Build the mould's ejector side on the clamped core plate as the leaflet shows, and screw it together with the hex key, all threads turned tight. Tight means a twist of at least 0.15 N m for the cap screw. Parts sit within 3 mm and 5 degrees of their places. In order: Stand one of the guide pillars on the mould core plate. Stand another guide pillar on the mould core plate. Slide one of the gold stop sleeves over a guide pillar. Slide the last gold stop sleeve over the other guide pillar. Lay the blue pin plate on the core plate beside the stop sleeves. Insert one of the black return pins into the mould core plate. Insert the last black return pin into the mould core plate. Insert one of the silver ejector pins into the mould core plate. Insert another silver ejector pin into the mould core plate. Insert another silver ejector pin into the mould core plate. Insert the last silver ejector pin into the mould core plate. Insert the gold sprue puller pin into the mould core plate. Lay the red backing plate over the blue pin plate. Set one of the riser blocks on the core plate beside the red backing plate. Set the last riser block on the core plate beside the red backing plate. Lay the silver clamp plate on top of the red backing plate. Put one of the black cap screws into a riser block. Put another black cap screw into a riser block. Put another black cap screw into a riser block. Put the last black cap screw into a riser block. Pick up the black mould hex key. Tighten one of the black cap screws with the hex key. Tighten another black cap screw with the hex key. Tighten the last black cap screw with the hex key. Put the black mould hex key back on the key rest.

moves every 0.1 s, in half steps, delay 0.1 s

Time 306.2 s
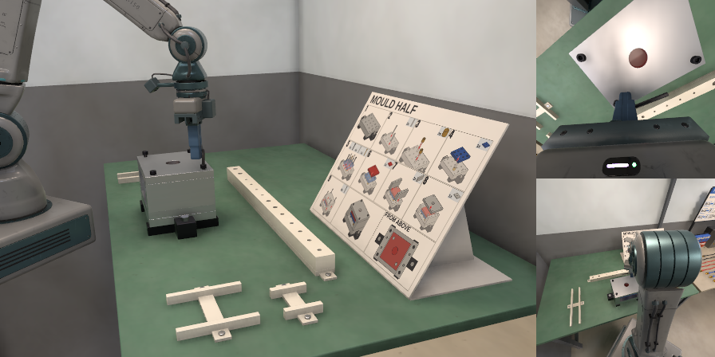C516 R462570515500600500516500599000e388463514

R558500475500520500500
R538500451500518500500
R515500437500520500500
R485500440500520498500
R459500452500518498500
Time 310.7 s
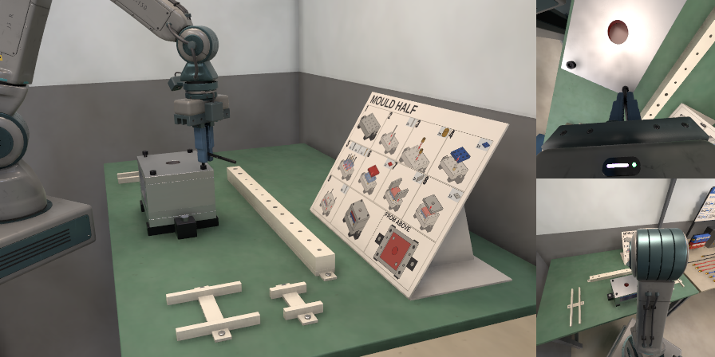C516 R466570507500600500564500577005e393465516

R495500497500560500500e498500498
R495500497500580500500
R493500497500592500500
R494500499500594500500
R494500499500594500500
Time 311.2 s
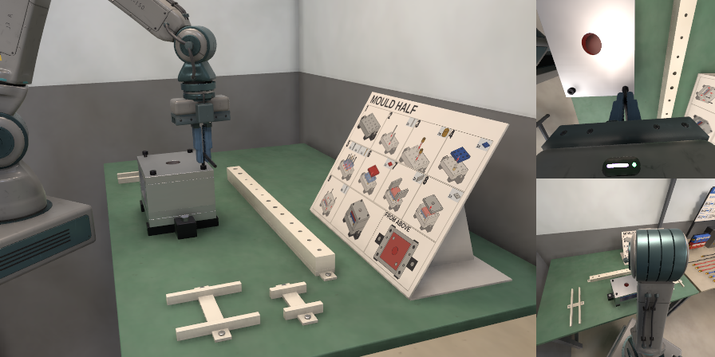C516 R465570507500600500595500530005e392464516

R494500501500596500500
R495500503500596500500
R495500503500596500500
R495500505502594500500
R497500505502590500500
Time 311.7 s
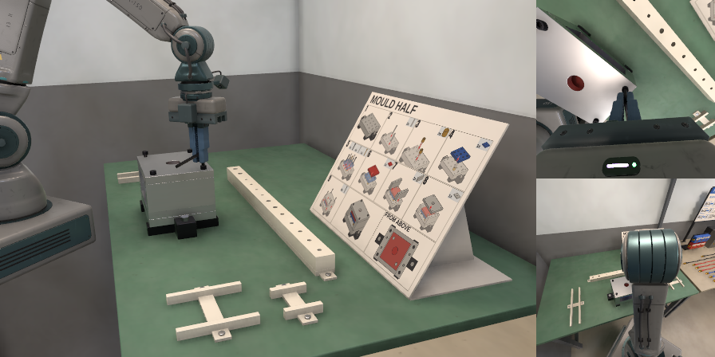C516 R464570507500600499586500449006e391465520

R497500503502574498500
R497500503500554498500
R496500501500532498500
R496500501
hold
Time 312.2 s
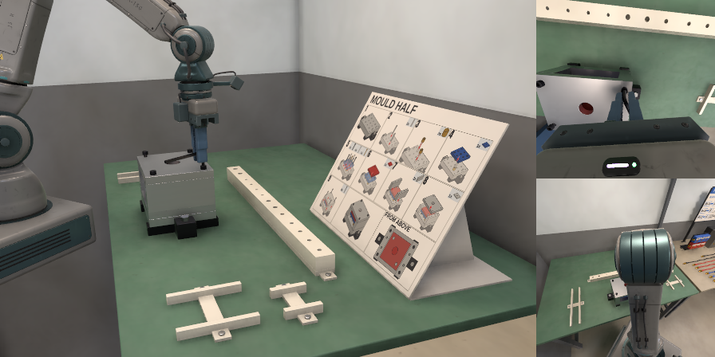C516 R464570508500600500547500412010e390465522

hold
R496500501498484500500
R496500499498464500500
R498500498500452500500
R497500497500452500500
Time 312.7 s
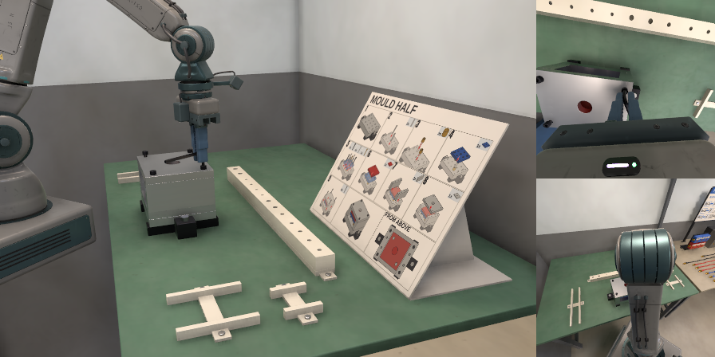C516 R464570508500600500557500418008e390465521

R497492497498466500500
R497480497498482500500
R492462502500492500500
R484452510502492500500
R461450529503484497500
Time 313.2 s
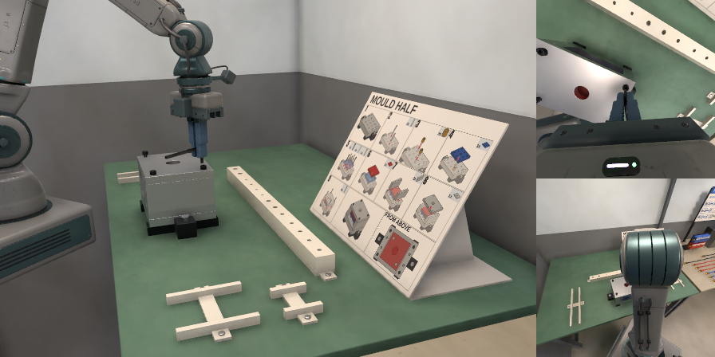C516 R463566508500600500576500435006e388464519

R438456544505474497500
R418472557507466496500
R411488562509464496500
R410498565509464496500
R409500563509464496500
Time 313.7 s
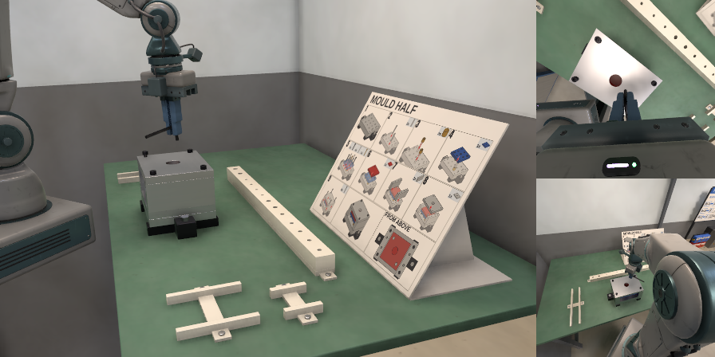C516 R447557519503600505589500454005e368459505

R413510560507466496500
R422522554508470498500
R448532536506478499500
R473534518
R491522506
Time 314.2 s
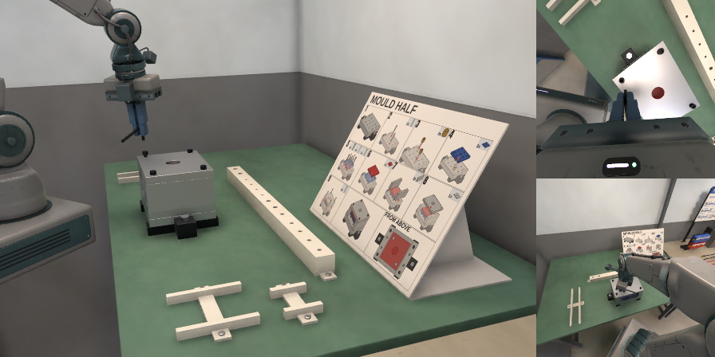C516 R427561533504599513598499479005e355460493

R498508502500498500500
R500500500
hold
hold
hold
